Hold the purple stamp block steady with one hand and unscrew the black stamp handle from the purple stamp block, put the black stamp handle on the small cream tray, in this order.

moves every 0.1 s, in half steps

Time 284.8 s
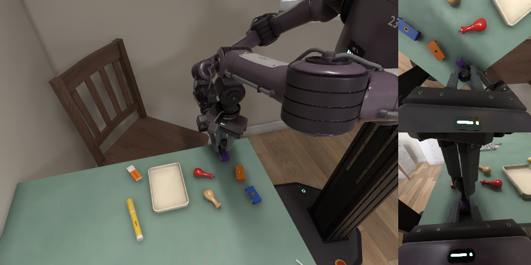C545 R517656383525545414404500472024e560596480 L518647380499600500416500554026e541549316

Re498500496 L506498503502394500500e500506502
L506498503502394500500e502496504
L506498503502396498500e500498504
Re496498496 L504498502502396498500e499500506
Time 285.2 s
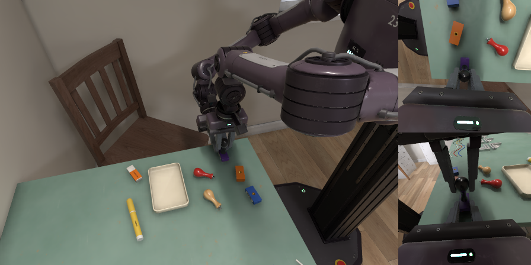C545 R517656383525545414404500472024e560596480 L518647380500600500403500477026e541549316

Re496502496 L504498502502394500500e500506504
Re498504496 L504498502500394500500e500504502
L504498500502396500500
L504498500502400500500e501520494
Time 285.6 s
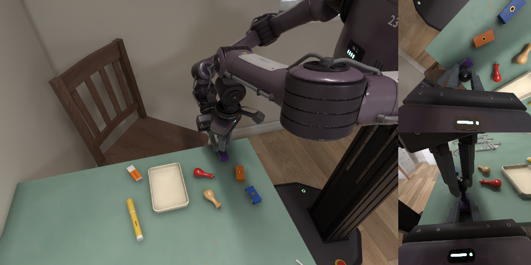C545 R517656383525545414404500472024e560597479 L518647381499600500458500409026e541550316

L502496500502422500500
L502492500500450500500e500500504
L502492500500476500500e498494504
Le498496502
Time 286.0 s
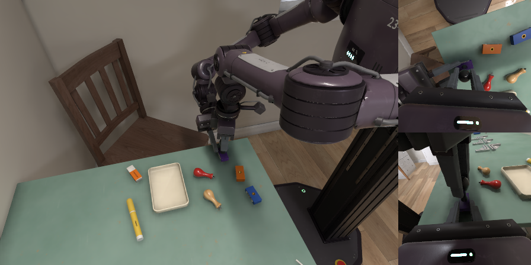C545 R517655383525545414404500473024e560597480 L518646381500600499489499401026e541551316

L504496500502500500500
hold
L502496498502500500511
L502498498
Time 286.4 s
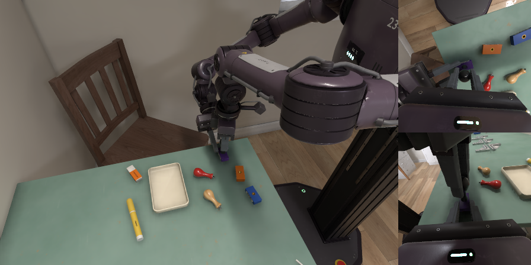C545 R517655383525545414404500473024e560597480 L518646381500600500490500401026e541551316

L502500500502508500500
L502500500500546500500
L502500500500586500500
L502500498500604500500e499470510
